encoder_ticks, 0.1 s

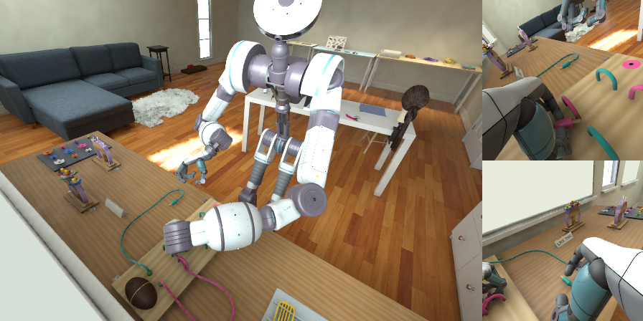R joints 17 37 -37 141 -21 -95 119, 500 -168 117, 53 30 -79, 48 -88 -1, 23, tips 24 28 133, 25 89 135, 9 54 93. L joints 68 17 -55 68 83 -83 -65, 695 -29 18, -14 4 -99, 25 97 0, 3, tips 24 -39 132, 27 -72 134, 9 -55 88. Torso joints 500. Base. Camera 1014 422 813, -69 -43 -59, -57 82 5
2244,2465,1622,3647,1810,972,3397,23,24,28,133,25,89,135,9,54,93,2826,2241,1424,2826,2992,1106,1306,3,24,-39,132,27,-72,134,9,-55,88,500,0,0,2048

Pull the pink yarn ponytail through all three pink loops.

2245,2465,1622,3647,1809,971,3397,23,24,28,133,25,89,135,9,54,94,2810,2257,1436,2869,2960,1162,1355,0,24,-45,131,28,-67,133,9,-55,84,500,0,0,2048
